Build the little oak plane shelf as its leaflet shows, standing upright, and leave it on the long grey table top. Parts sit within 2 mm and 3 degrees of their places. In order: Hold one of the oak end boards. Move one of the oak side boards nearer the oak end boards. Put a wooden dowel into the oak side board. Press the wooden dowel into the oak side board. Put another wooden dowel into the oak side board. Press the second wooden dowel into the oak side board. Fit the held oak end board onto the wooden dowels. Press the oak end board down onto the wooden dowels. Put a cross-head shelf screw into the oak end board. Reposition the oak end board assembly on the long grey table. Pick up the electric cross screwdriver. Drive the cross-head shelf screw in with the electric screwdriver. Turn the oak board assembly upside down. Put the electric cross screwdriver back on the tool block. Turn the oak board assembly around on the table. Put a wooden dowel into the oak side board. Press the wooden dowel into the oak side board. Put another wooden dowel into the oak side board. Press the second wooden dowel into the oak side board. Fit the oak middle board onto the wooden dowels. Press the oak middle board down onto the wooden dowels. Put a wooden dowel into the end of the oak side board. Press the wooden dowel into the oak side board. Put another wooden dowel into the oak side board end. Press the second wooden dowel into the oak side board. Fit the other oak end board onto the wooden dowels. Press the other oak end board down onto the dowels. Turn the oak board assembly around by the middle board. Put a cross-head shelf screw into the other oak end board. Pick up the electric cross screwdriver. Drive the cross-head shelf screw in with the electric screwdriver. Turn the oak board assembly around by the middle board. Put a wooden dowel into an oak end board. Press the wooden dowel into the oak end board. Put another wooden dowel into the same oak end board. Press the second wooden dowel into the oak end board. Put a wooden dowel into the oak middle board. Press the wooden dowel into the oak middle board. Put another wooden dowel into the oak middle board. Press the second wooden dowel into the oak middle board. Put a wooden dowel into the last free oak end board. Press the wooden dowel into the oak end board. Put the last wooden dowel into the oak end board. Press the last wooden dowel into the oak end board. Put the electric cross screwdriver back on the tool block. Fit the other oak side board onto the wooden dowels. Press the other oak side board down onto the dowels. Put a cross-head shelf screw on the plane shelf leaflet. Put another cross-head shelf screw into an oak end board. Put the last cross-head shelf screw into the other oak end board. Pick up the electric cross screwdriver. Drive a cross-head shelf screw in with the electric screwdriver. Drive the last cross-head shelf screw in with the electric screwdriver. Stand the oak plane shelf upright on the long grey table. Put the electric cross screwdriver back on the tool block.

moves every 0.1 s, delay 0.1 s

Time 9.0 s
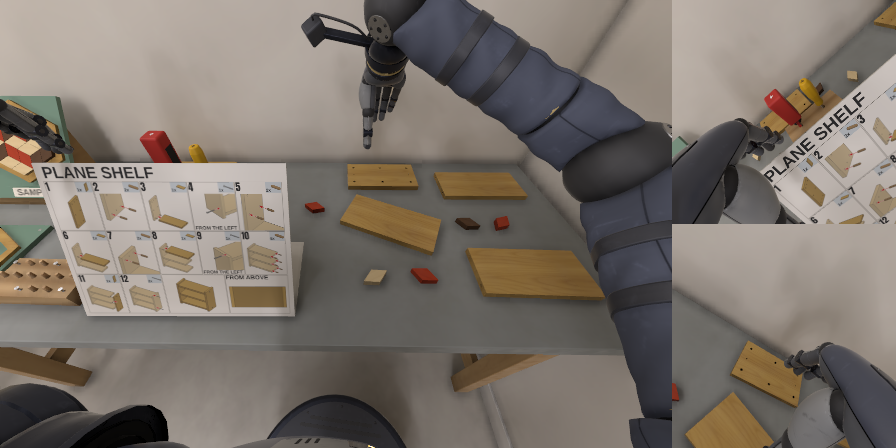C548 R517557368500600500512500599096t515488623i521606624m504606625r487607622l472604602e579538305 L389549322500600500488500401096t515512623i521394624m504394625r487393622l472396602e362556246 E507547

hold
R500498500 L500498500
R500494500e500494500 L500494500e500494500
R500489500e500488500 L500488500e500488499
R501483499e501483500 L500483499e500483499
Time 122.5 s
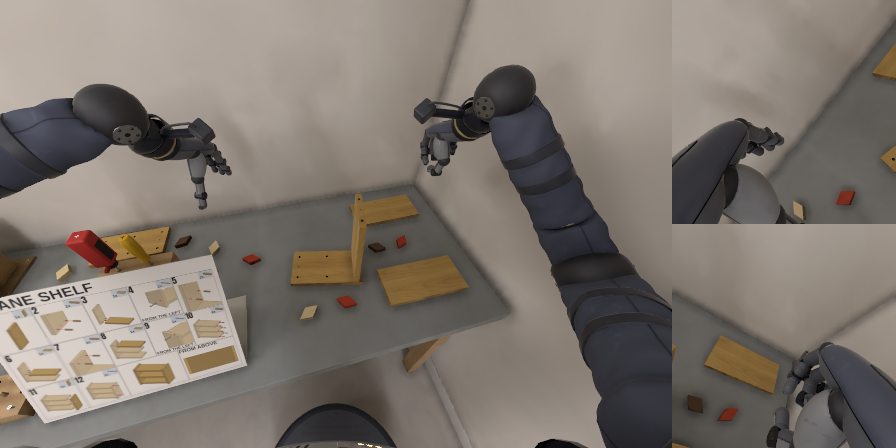C547 R553579366500600500492500600006t518532606i518562608m506544575r490540566l478539560e599582298 L433581354500600500491500400096t515512623i521396625m504394625r488393621l472396602e372544275 E500547

hold
hold
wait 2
R501500501
hold
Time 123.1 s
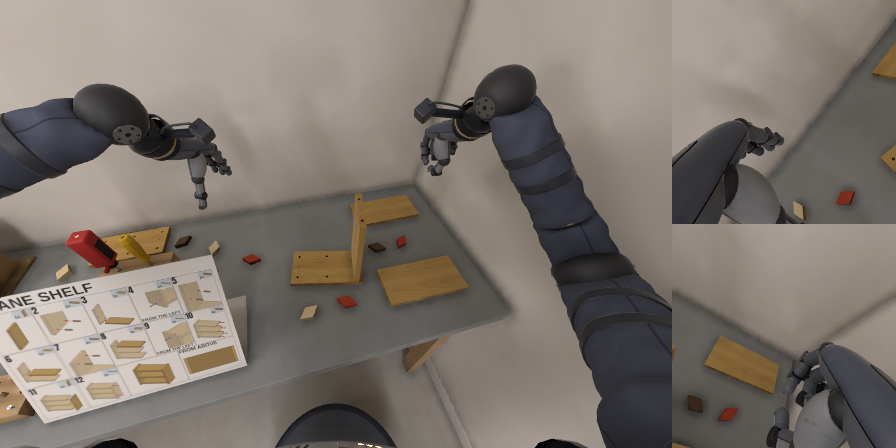C547 R553579366500600500492500600006t518532606i518562608m506544575r490540566l478539560e599582297 L433581354500600500491500400096t515512623i521396625m504394625r488393621l472396602e372544275 E500547

hold
hold
E492502
E473506
E444514
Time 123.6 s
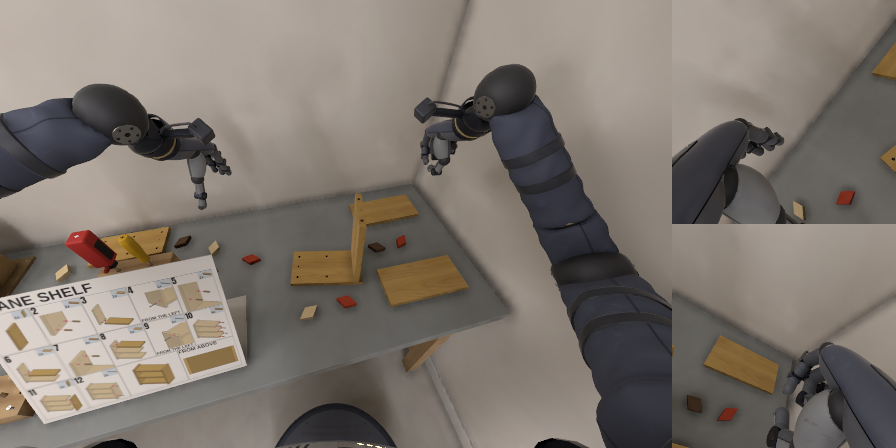C547 R552579367500600500491500600006t518532606i518562608m506544575r490540566l478539560e599581298 L432581354500600500491500400096t515512623i521396625m504394625r488393621l472396602e372544274 E500547

E413521
E385528
E363534
E348538
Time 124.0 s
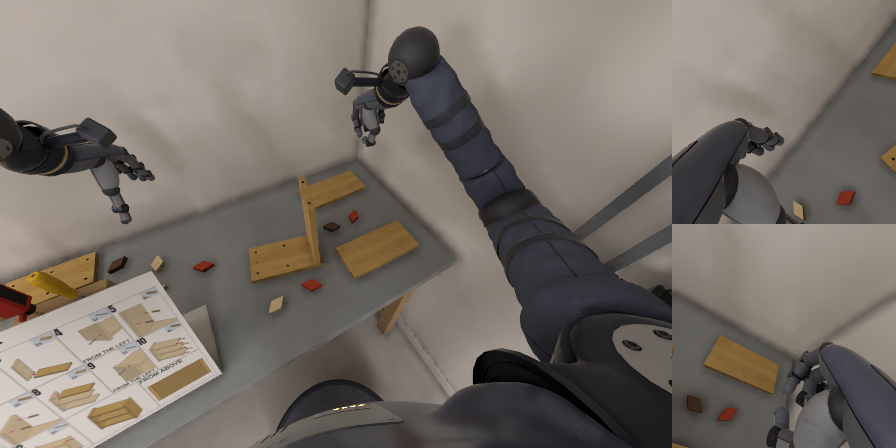C552 R506578377500600500460500592006t518532606i518562608m506544575r490540566l478539560e572580327 L396580327500600500523500403096t515512623i521396625m504394625r488393621l472396602e364542232 E481552

E343539
E347538
E361534
E382529
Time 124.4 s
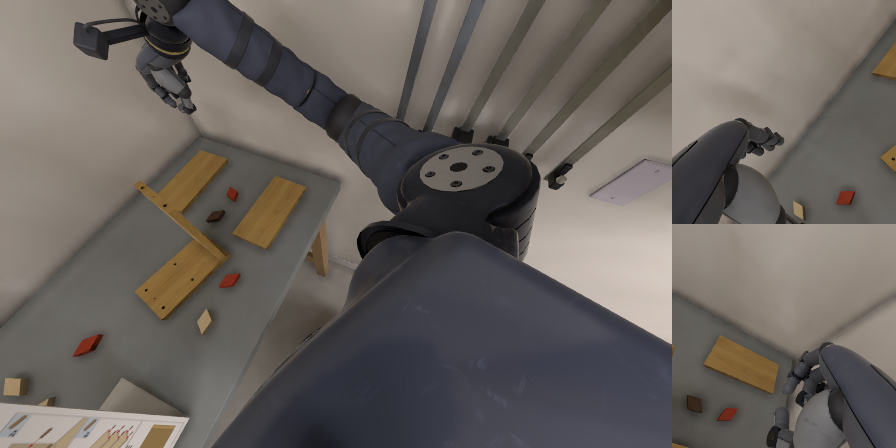C561 R413574352500600500412500547006t518532606i518562608m506544575r490540566l478539560e495577354 L358577244500600500579500439096t515512623i521396625m504394625r488393621l472396602e392539150 E443561

E411522
E444514
hold
hold
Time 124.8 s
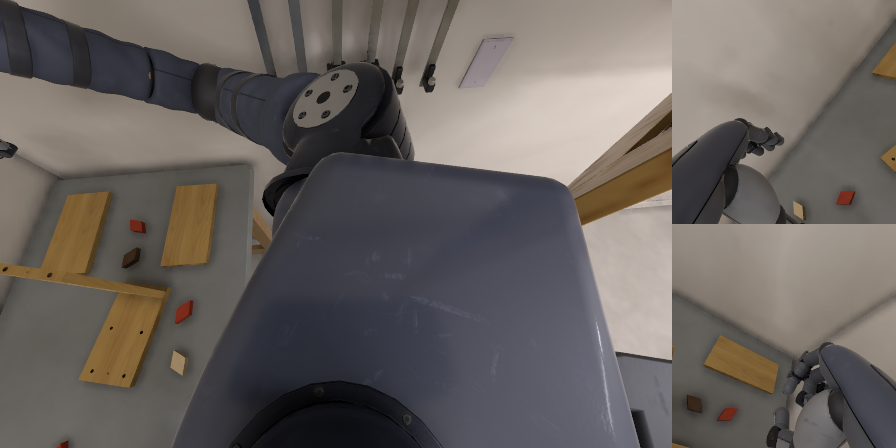C568 R370573305500600500400500504006t518532606i518562608m506544575r490540566l478539560e444575342 L367575185500600500598500478096t515512623i521396625m504394625r488393621l472396602e438537114 E417567

hold
hold
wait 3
E509498
E529493
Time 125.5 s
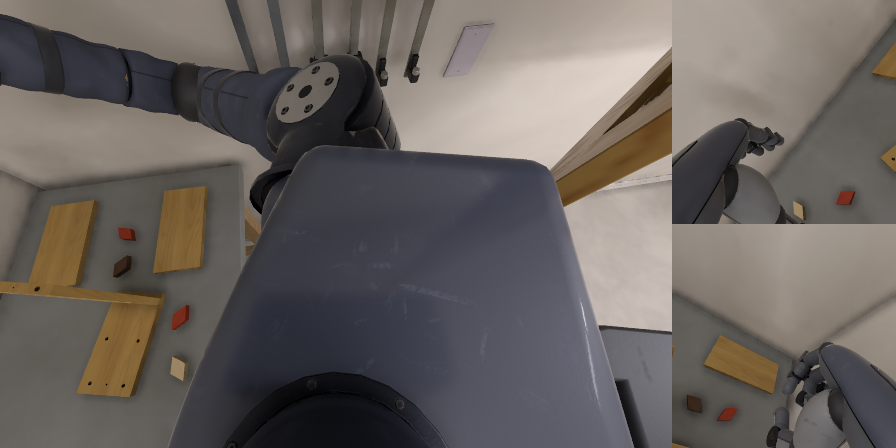C568 R367573300500600500400500500006t518532606i518562608m506544575r490540566l478539560e440575340 L369575180500600500598500482096t515512623i521396625m504394625r488393621l472396602e443537112 E415568

E559485
E590477
E618471
E639466
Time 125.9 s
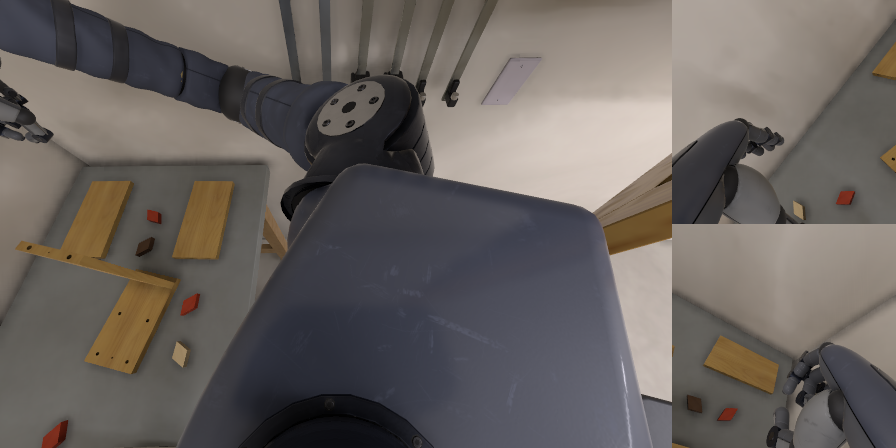C565 R384573325500600500402500521006t518532606i518562608m506544575r490540566l478539560e463576349 L360576207500600500592500462096t515512623i521396625m504394625r488393621l472396602e418538125 E427565

E652463
E656461
E651462
E638466
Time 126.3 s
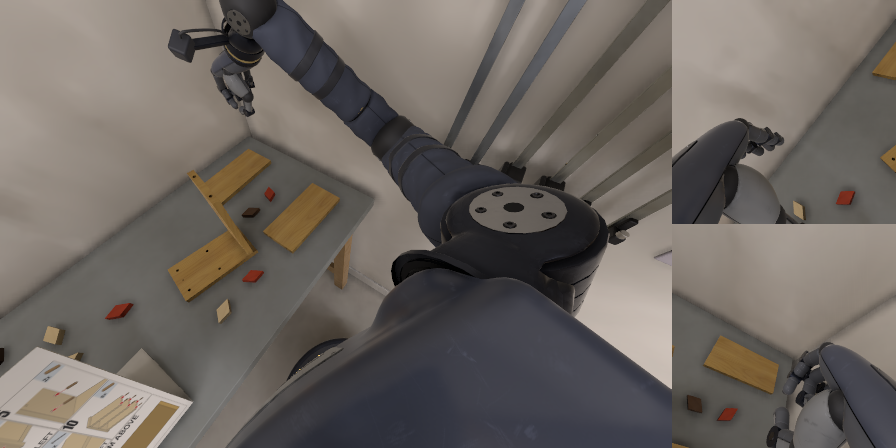C556 R461576373500600500434500575006t518532606i518562608m506544575r490540566l478539560e539578346 L372578292500600500552500414096t515512623i521396625m504394625r488393621l472396602e370540192 E464556

E616472
E587479
E553487
hold
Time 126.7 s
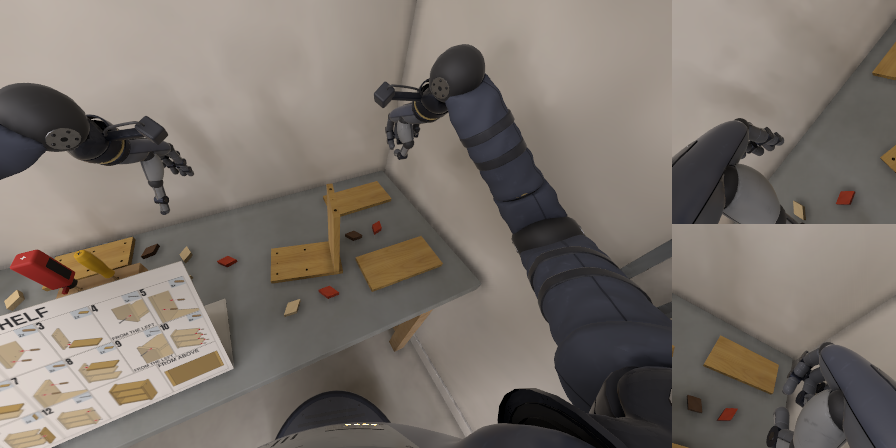C549 R541579371500600500483500598006t518532606i518562608m506544575r490540566l478539560e593581307 L422581348500600500500500400096t515512623i521396625m504394625r488393621l472396602e368543263 E495548

hold
hold
hold
hold
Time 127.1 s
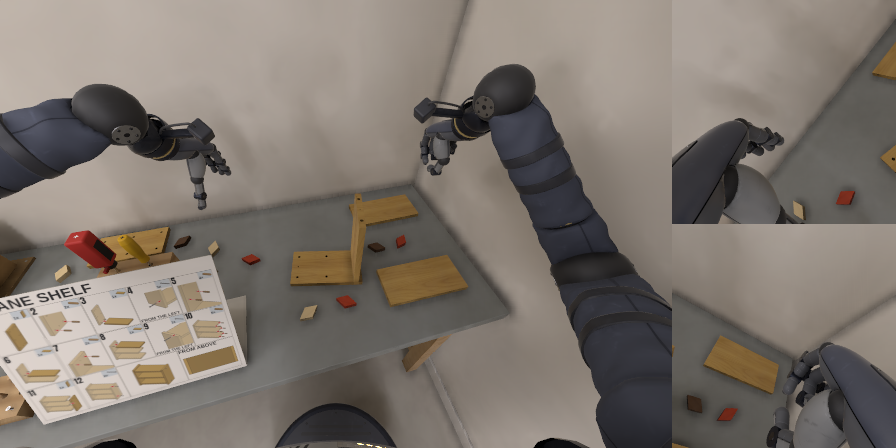C547 R553579366500600500492500600006t518532606i518562608m506544575r490540566l478539560e599582298 L433581354500600500491500400096t515512623i521396625m504394625r488393621l472396602e372544275 E500547

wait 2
B506500504
B519500512
B533501522
R498504507 L499503506 B545501530
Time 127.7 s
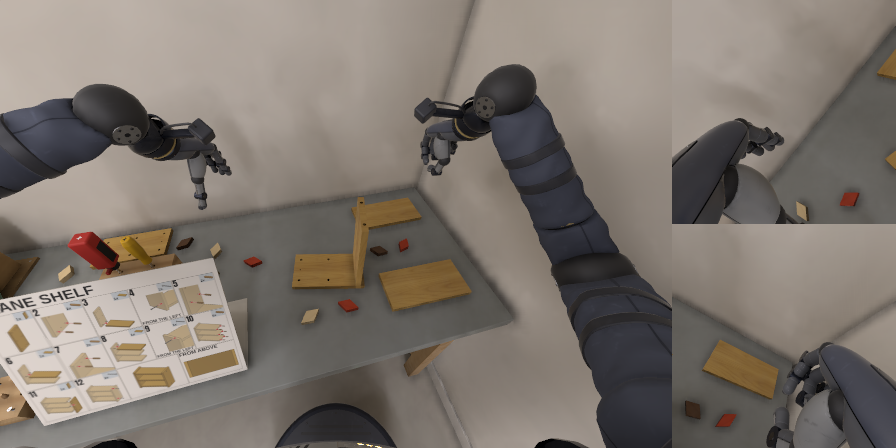C547 R553578367500600501492499600006t518532606i518562608m506544575r490540566l478539560e600582297 L433581354500600501491501400096t515512623i521396625m504394625r488393621l472396602e372544276 E500547

B553502534
L498502503 B555502535
B551502533
B544501527
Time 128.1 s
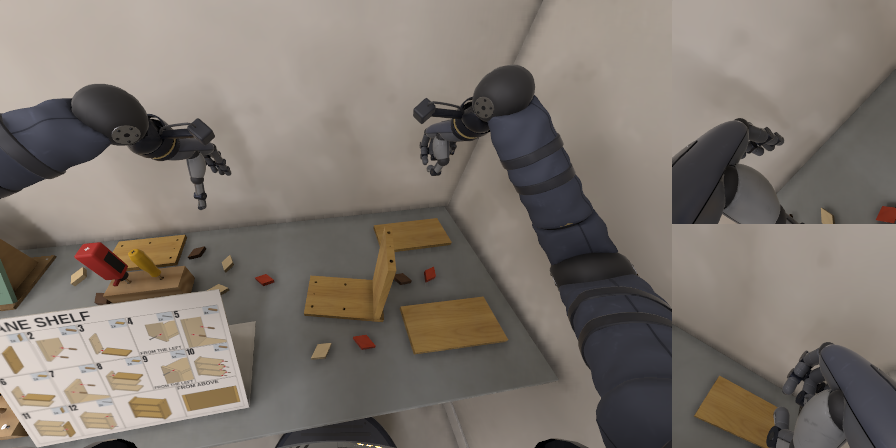C547 R553580366500600500492500600006t518532606i518562608m506544575r490540566l478539560e600582292 L433582353500600500491500400096t515512623i521396625m504394625r488393621l472396602e373543272 E500547

B533501519
L501498497 B518501511
R502498496 L502498497 B505500504
B500500504
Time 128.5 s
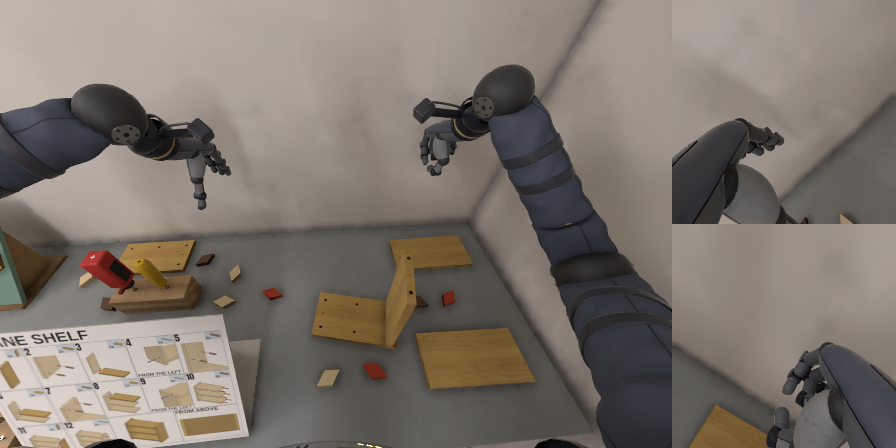C548 R553580366500600500492500600006t518532606i518562608m506544575r490540566l478539560e599581296 L433582353500600500491500400096t515512623i521396625m504394625r488393621l472396602e372543273 E500547

R501497495 B499500510
B499500517
L498502503 B500500524
B500500530
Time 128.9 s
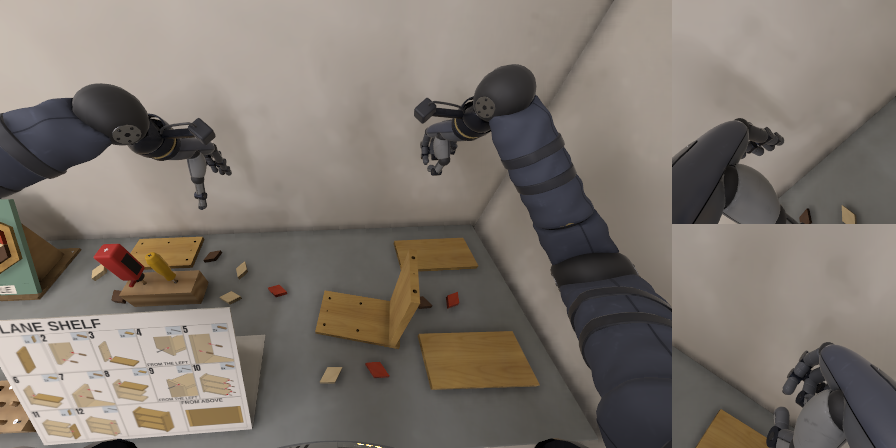C547 R553579366500600501492499600006t518532606i518562608m506544575r490540566l478539560e600582297 L433581354500600500491500400096t515512623i521396625m504394625r488393621l472396602e372544276 E500547

R498500500 L498500500 B500500536
B500500541
B500500547
B500500552
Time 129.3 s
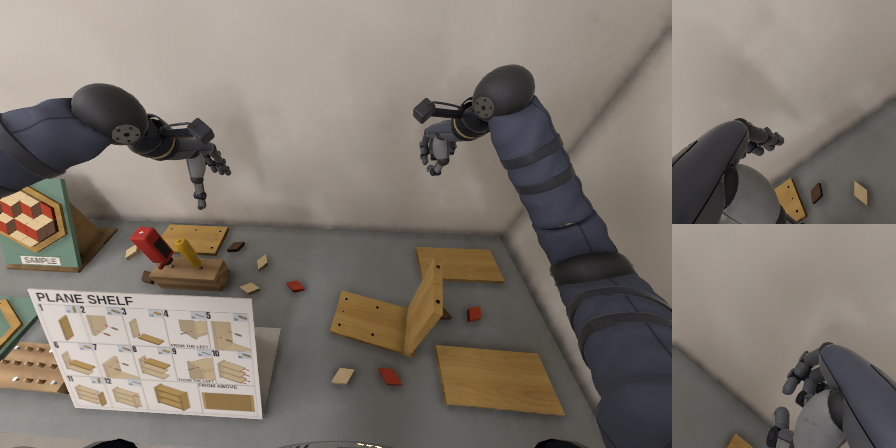C547 R553579366500600500492500600006t518532606i518562608m506544575r490540566l478539560e600582296 L433581354500600500491500400096t515512623i521396625m504394625r488393621l472396602e373544277 E500547

R499500501 L499501500 B500500557
B500500561
B500500565
L499499499500499500500 B500500569
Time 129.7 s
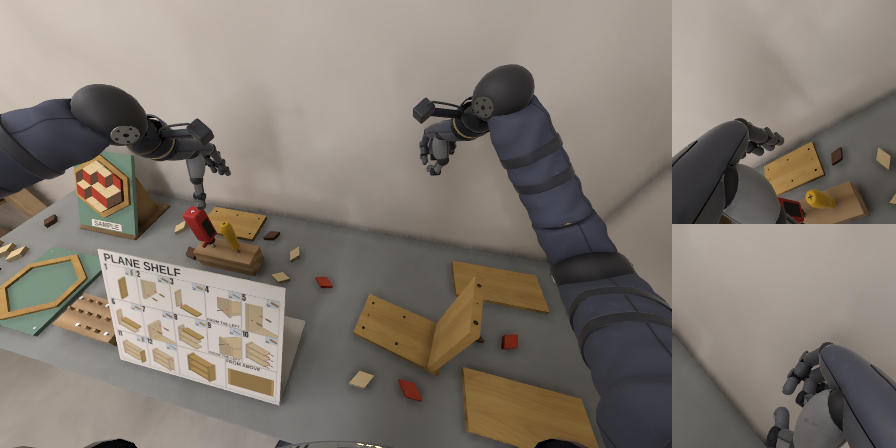C547 R553579366500600500492500600006t518532606i518562608m506544575r490540566l478539560e601582295 L433582354500600500491500400096t515512623i521396625m504394625r488393621l472396602e373544277 E500547

L500499499 B500500572
B500500575
B500500578
R499500500 B500500580
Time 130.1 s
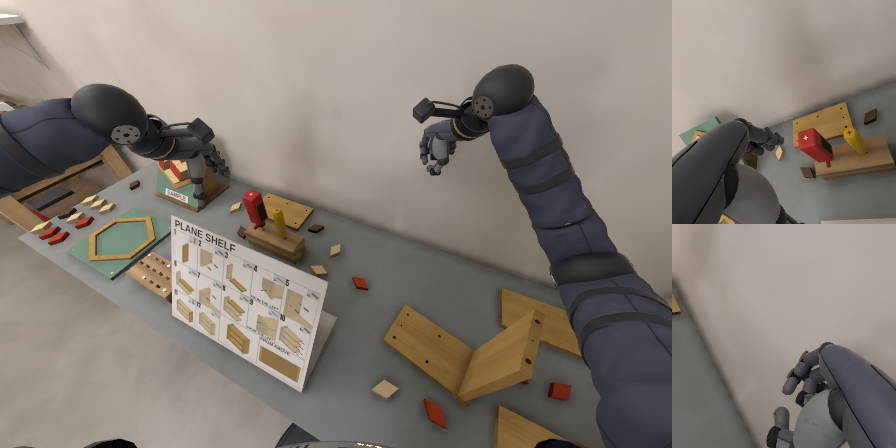C547 R553579366500600500492500600006t518532606i518562608m506544575r490540566l478539560e601582295 L433581354500600500492500400096t515512623i521396625m504394625r488393621l472396602e374544278 E500547

L499500499 B500500581
B500500583
B501500584
B501500584
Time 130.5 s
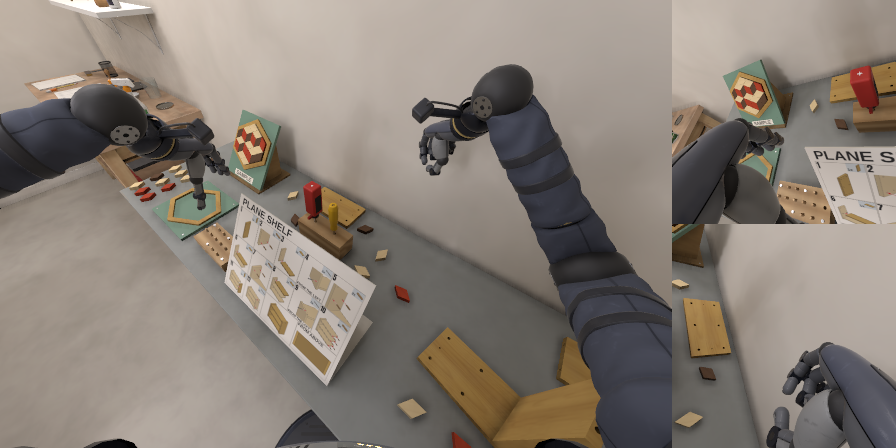C547 R552579366500600500492500600006t518532606i518562608m506544575r490540566l478539560e601582294 L433581354500600500492500400096t515512623i521396625m504394625r488393621l472396602e374544278 E500547

B500500584
B500500584
B500500583
R500499499 B500500581
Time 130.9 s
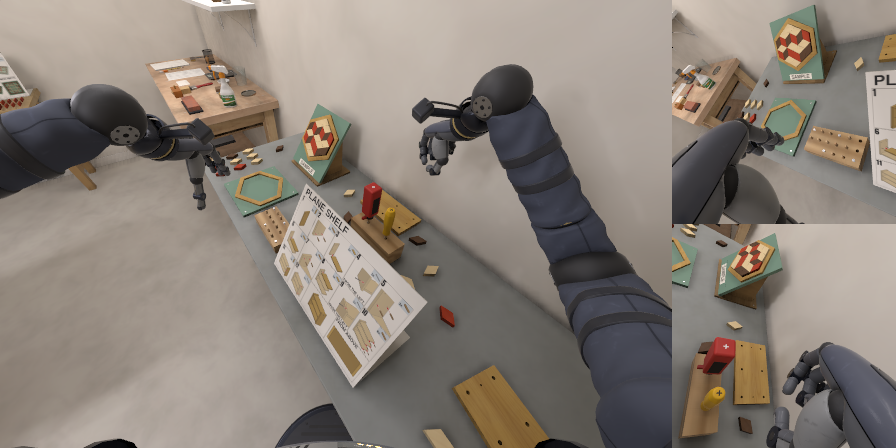C547 R552579366500600500492500600006t518532606i518562608m506544575r490540566l478539560e601582294 L433581354500600500492500400096t515512623i521396625m504394625r488393621l472396602e374544278 E500547

B500500579
B500500576
B500500573
B500500570
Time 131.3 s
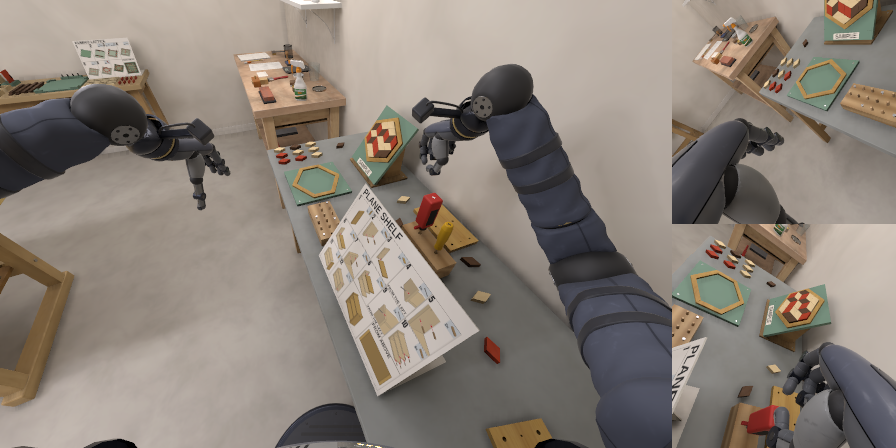C547 R552579366500600500492500600006t518532606i518562608m506544575r490540566l478539560e601581295 L433581354500600500492500400096t515512623i521396625m504394625r488393621l472396602e374544278 E500547

B500500567
B500500563
R501500499 B500500558
L501499500 B500500553
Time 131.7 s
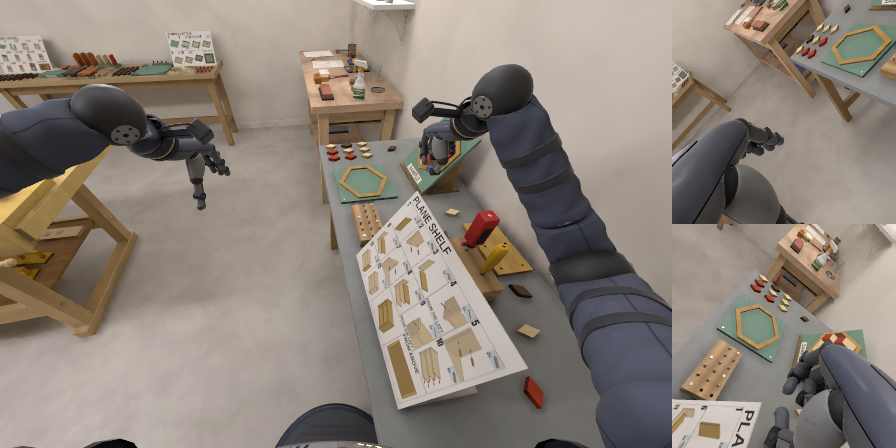C547 R553579366500600500492500600006t518532606i518562608m506544575r490540566l478539560e601581296 L433581354500600500492500400096t515512623i521396625m504394625r488393621l472396602e373544277 E500547

B500500548
B500500543
R501500500 L501500500 B500500538
B500500532
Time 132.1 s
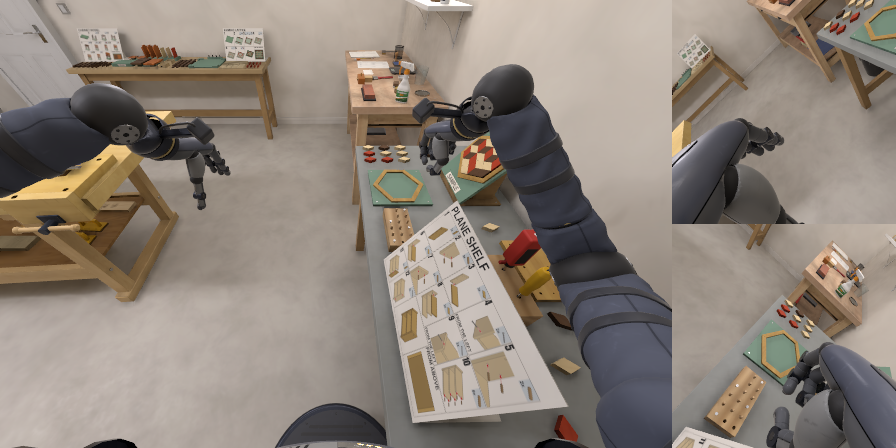C547 R553579366500600500492500600006t518532606i518562608m506544575r490540566l478539560e600582296 L433581354500600500492500400096t515512623i521396625m504394625r488393621l472396602e373544276 E500547

L501500500 B500500526
R502500499 B500500520
B500500514
L502500500500501500500 B500500508
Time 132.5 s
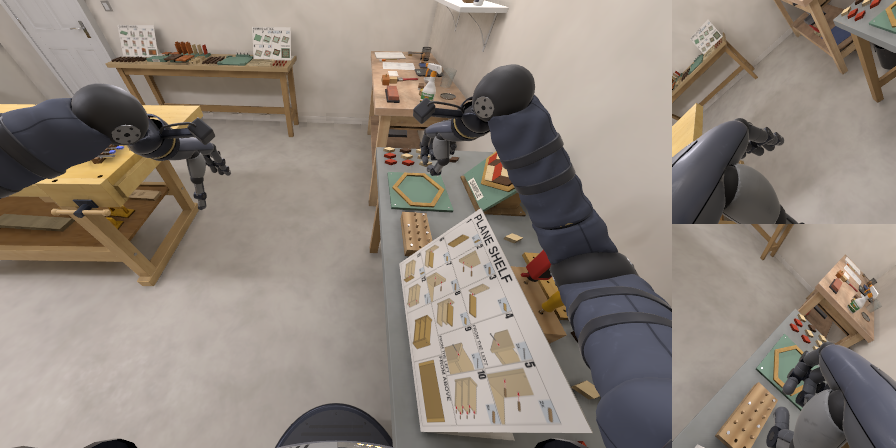C547 R553579366500600500492500600006t518532606i518562608m506544575r490540566l478539560e600582297 L433581354500600500492500400096t515512623i521396625m504394625r488393621l472396602e372544275 E500547

R501500500
hold
hold
hold
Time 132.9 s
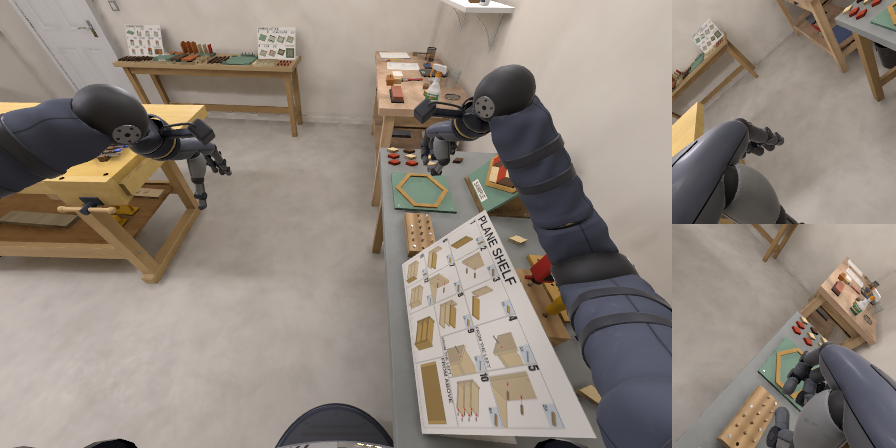C547 R553579366500600500492500600006t518532606i518562608m506544575r490540566l478539560e599582298 L433581354500600500491500400096t515512623i521396625m504394625r488393621l472396602e372544275 E500547

hold
Re504496499
Re513485497
Re520476495
Re521473494
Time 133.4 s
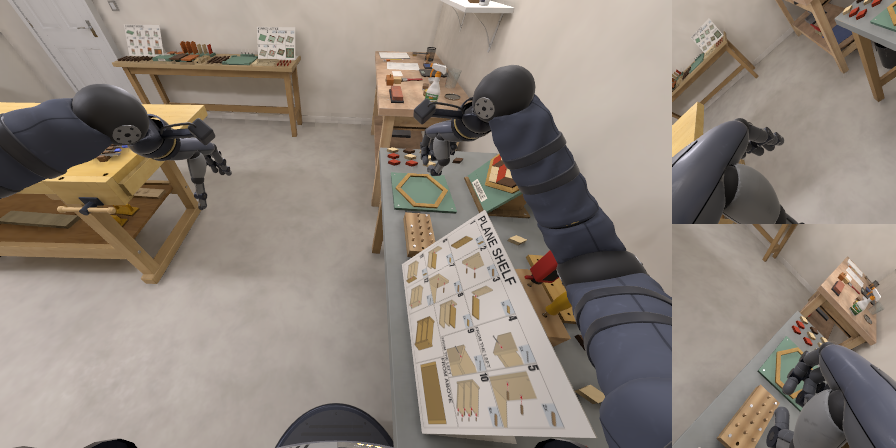C547 R553580366500600500492500600006t518532606i518562608m506544575r490540566l478539560e602579297 L433582354500600500491500400096t515512623i521396625m504394625r488393621l472396602e372544275 E500547

Re519471494
Re516472494
Re515472493
Re512471494
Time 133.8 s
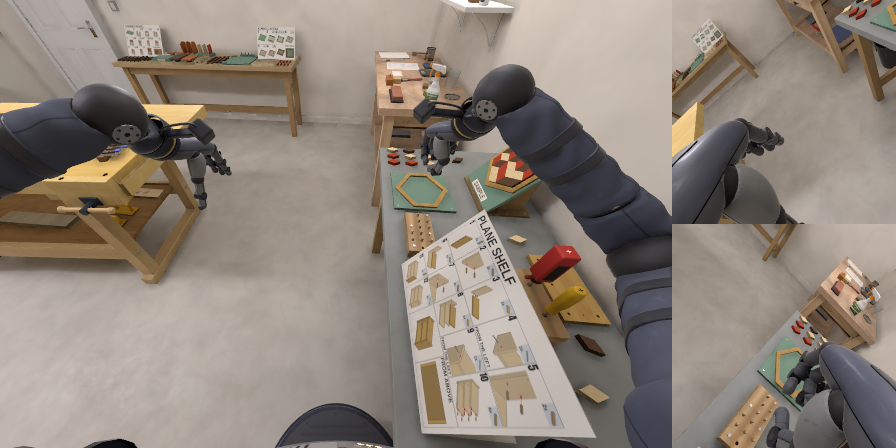C547 R553579366500600500492500600006t518532606i518562608m506544575r490540566l478539560e610566294 L433581354500600500491500400096t515512623i521396625m504394625r488393621l472396602e372544275 E500547

Re511472493
Re509472494
Re506473494 Le500501500
Re505473494
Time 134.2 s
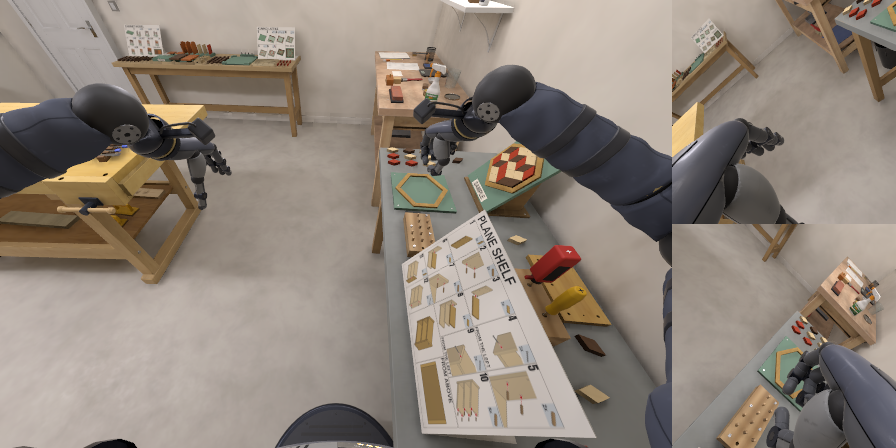C547 R553579366500600500492500600006t518532606i518562608m506544575r490540566l478539560e615553292 L433581354500600500491500400096t515512623i521396625m504394625r488393621l472396602e372544275 E500547

Re504473494
Re502473494
Re500474495
Re499472494
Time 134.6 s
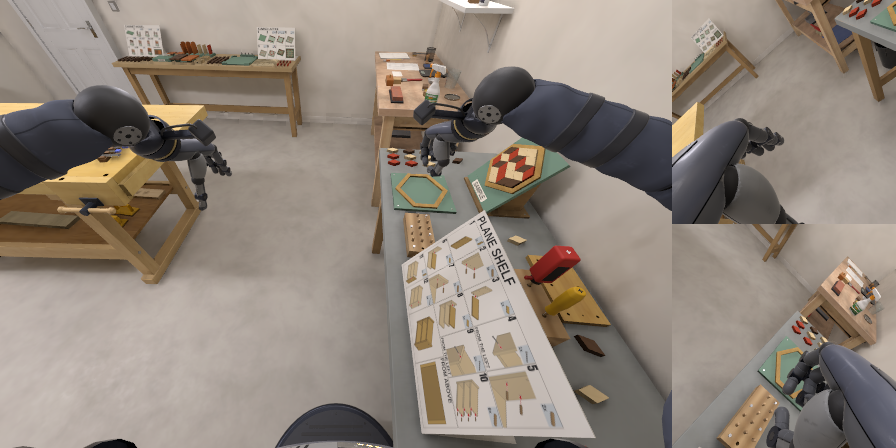C547 R553580366500600500492500600006t518532606i518562608m506544575r490540566l478539560e616542289 L433582354500600500491500400096t515512623i521396625m504394625r488393621l472396602e372544275 E500547

Re497472495
Re496474495
hold
Re499493498
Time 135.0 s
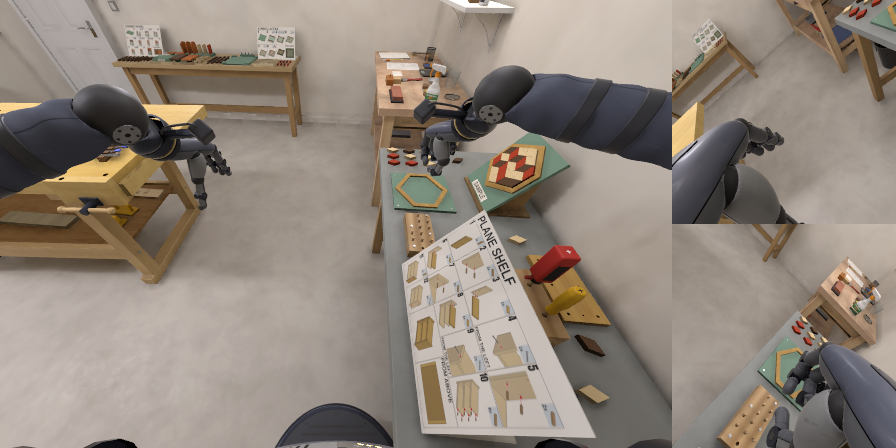C547 R553580366500600500492500600006t518532606i518562608m506544575r490540566l478539560e615530287 L433582354500600500491500400096t515512623i521396625m504394625r488393621l472396602e372544275 E500547

hold
hold
hold
R502514504500505500500
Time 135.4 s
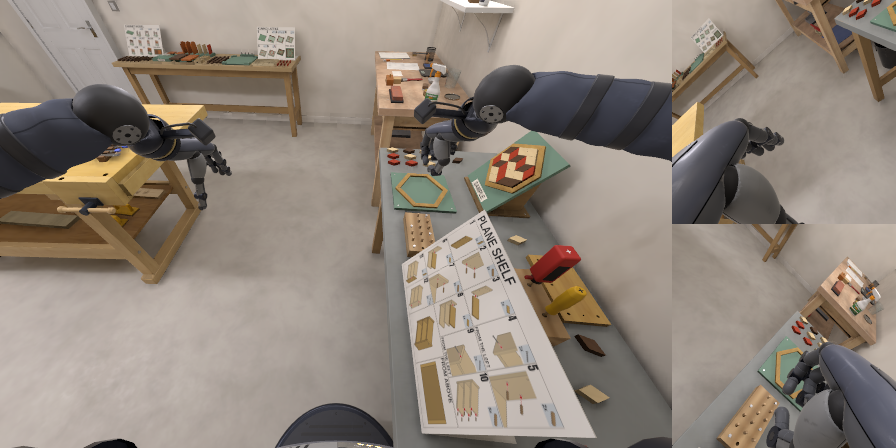C547 R553579366500600501492499600006t518532606i518562608m506544575r490540566l478539560e615528286 L433582354500600500491500400096t515512623i521396625m504394625r488393621l472396602e372544275 E500547

R505529510500511500500
R508539514500514500500
R509543516500516500500
R509545516500517500500e486512517
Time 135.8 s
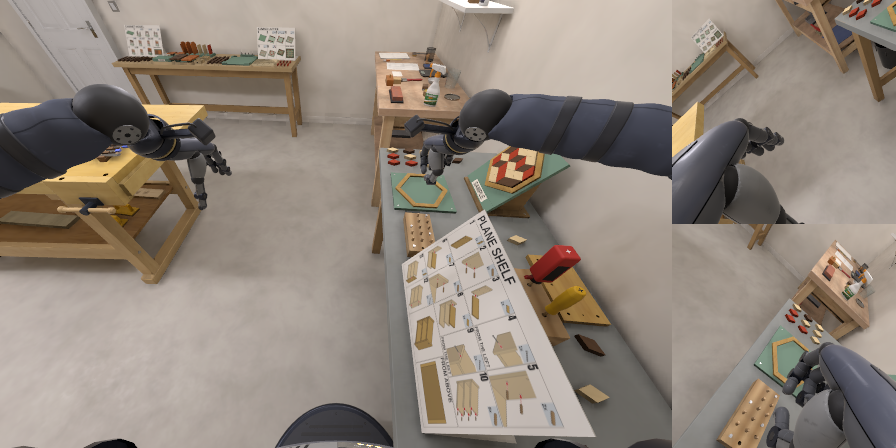C547 R555590370500600500505500600006t518532606i518562608m506544575r490540566l478539560e613532290 L433581354500600500491500400096t515512623i521396625m504394625r488393621l472396602e372544275 E500547

R509545515500517500500
R508544515501517500500
R509544515501517500500
R509544515500517500500
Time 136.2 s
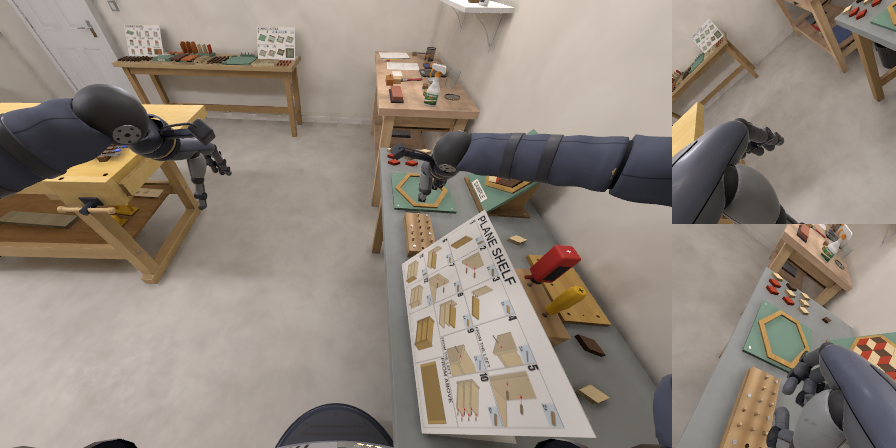C547 R559610377500600500531500595006t518532606i518562608m506544575r490540566l478539560e607539298 L433581354500600500491500400096t515512623i521396625m504394625r488393621l472396602e372544275 E500547

R509545515500517499500e478521517
R509545516500517499500
R509544516501517500500
R509544515501517500500
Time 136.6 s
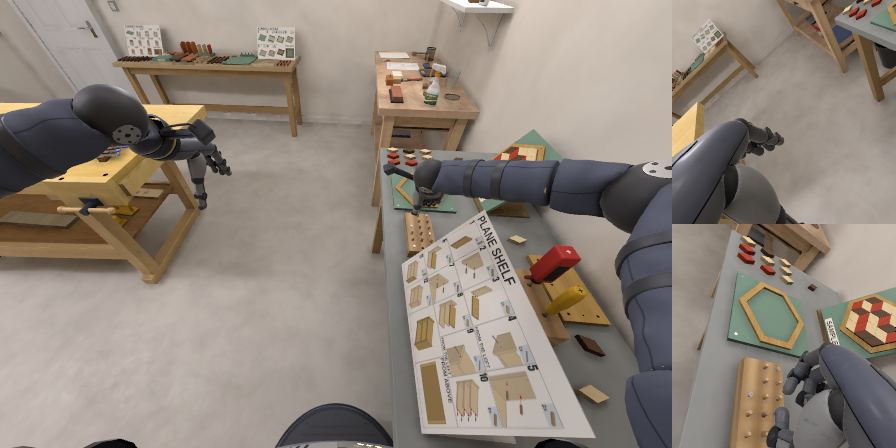C547 R563630384500600500555500584006t518532606i518562608m506544575r490540566l478539560e597550305 L433582354500600500491500400096t515512623i521396625m504394625r488393621l472396602e372544275 E500547

R509543515500516500500
R507537513500514500500e470529510
R505529510501511500500e473522508
R503516506501506499500
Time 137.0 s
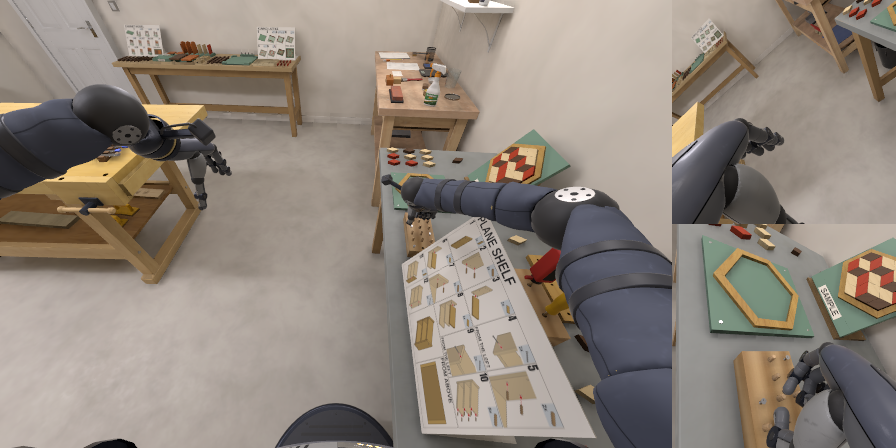C547 R567649390500600499573501568006t518532606i518562608m506544575r490540566l478539560e585564310 L433581354500600500491500400096t515512623i521396625m504394625r488393621l472396602e372544274 E500547

hold
hold
hold
hold
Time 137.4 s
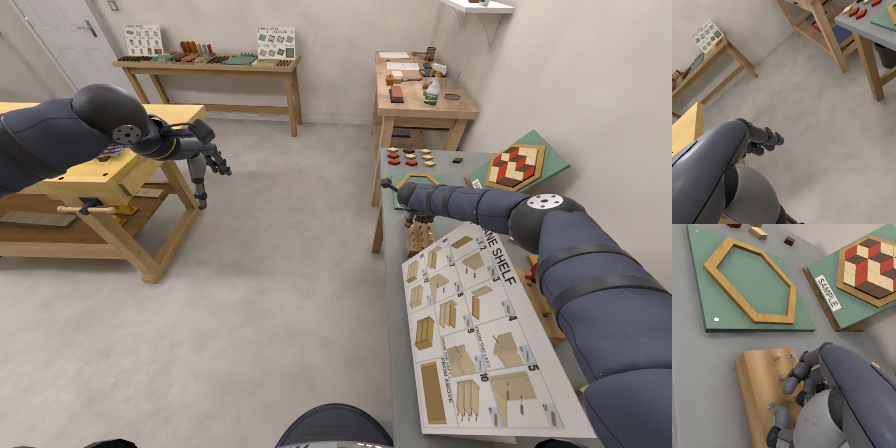C547 R568653392500600500577500564006t518532606i518562608m506544575r490540566l478539560e581567311 L433581354500600500491500400096t515512623i521396625m504394625r488393621l472396602e372544275 E500547

hold
hold
R499499500
hold
hold
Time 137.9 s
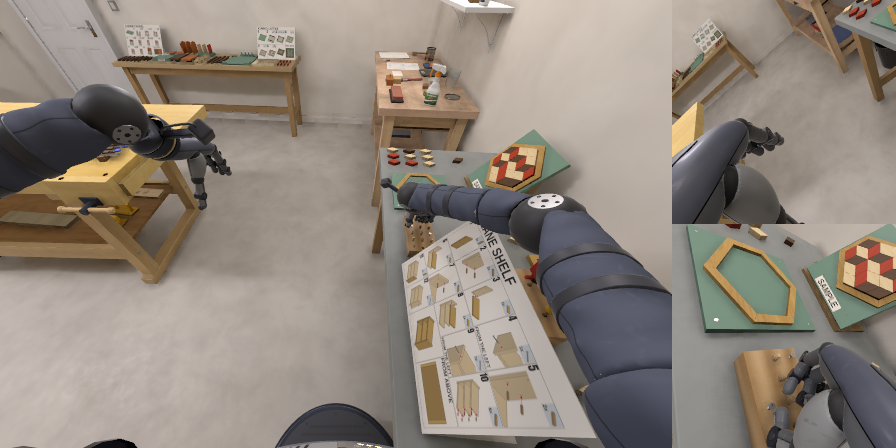C547 R568653392501600500577499564006t518532606i518562608m506544575r490540566l478539560e581567311 L433581354500600500491500400096t515512623i521396625m504394625r488393621l472396602e372544275 E500547

hold
R500507501
R500513501
R500515500
